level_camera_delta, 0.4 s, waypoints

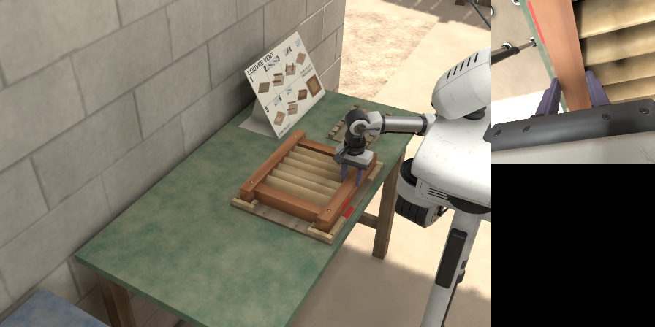R 308 1095 1341, 0 100 0, -84 0 54, 39. Base. Camera 1171, -2 60 80, 100 4 0

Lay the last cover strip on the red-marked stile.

R500501500500500500517 B500500500
